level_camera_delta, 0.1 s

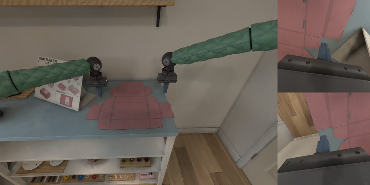R 176 462 666, 1 100 -1, -100 1 -3, 0. L -254 485 655, 0 100 0, -100 0 -4, 0. Base. Head -2 35. Camera 562, 0 58 81, 100 0 0

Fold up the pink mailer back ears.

R482551525501500500500 L492534521500500500501 B500500500
